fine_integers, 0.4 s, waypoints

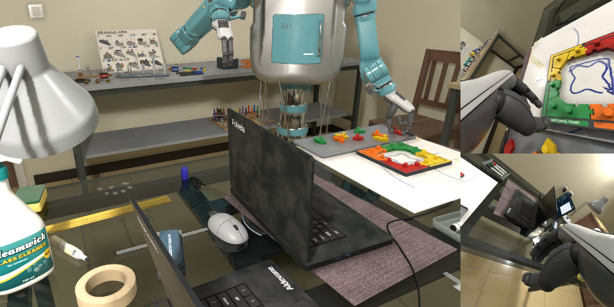R 439 -230 290, 0 0 -100, 97 26 0, 31, tips 15 24 124, 24 70 125, 6 70 125. L 400 362 58, 0 -2 -100, -27 -96 2, 12, tips 15 -28 124, 15 -65 126, 6 -44 74. Base. Camera 1711 6 469, -91 -16 -37, -17 99 -1
43877,-22957,28960,-19149,-24891,10,3149,1519,2379,12397,2365,7029,12493,611,7026,12499,40045,36234,5850,30925,-4320,47,1177,1478,-2791,12426,1512,-6532,12554,617,-4404,7402,0,0,0

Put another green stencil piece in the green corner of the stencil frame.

43875,-22959,28973,-19157,-24896,10,3128,1529,2359,12394,2362,7037,12491,608,7034,12495,28119,25772,5215,30448,-7716,-53,1156,1483,-2802,12428,1496,-6568,12554,612,-4403,7428,-3,-6,1
